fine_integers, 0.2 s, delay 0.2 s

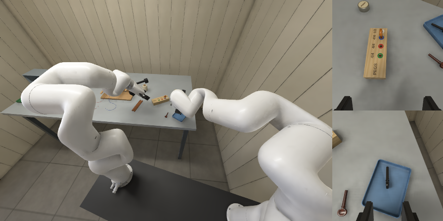R 534 90 136, 55 -1 -84, -3 -100 0, 36. L 582 383 151, 42 -45 -79, -73 -69 0, 82. Camera -26 24 706, 65 20 -73, 30 -95 0
53420,8965,13561,30043,-388,8973,3617,58185,38301,15104,25237,-10897,8704,8152

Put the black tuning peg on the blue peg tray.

52904,9004,14373,30160,-384,8693,3617,58180,38302,15106,25238,-10900,8704,8151
